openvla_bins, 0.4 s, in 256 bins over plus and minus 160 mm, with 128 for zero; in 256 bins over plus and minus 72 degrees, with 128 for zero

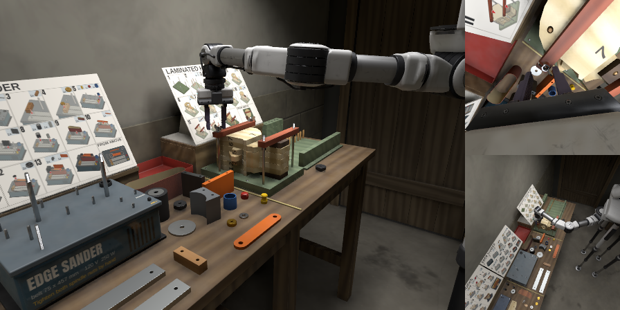R -55 -98 1045, 2 94 33, 98 -8 19, 40. Base. Camera 1248, -2 -94 -33

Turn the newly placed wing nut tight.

107 131 122 128 109 122 92 128 128 128
